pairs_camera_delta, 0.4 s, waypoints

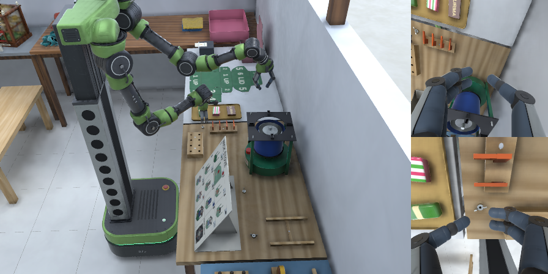R -11 -100 2063, 3 76 65, 11 64 -76, 29, tips 0 -24 129, 12 23 131, -12 23 130. L 302 -269 1893, 4 76 65, 98 -14 11, 26, tips 0 23 145, 12 -21 147, -12 -21 146. Base. Camera 1327, -4 -76 -65

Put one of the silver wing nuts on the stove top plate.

R: position x=+2 y=+36 z=+28 rotation rx=+0.1 ry=+0.3 rz=-0.3 grip=-4 thumb thumb_x=+0 thumb_y=+4 thumb_z=+0 index index_x=+0 index_y=-4 index_z=+0 middle middle_x=+0 middle_y=-4 middle_z=+0 | L: position x=+0 y=+0 z=+0 grip=+1 thumb thumb_x=+0 thumb_y=+0 thumb_z=+0 index index_x=+0 index_y=+0 index_z=+0 middle middle_x=+0 middle_y=+0 middle_z=+0 | base forward=+0 left=+0 turn_left=+0.0
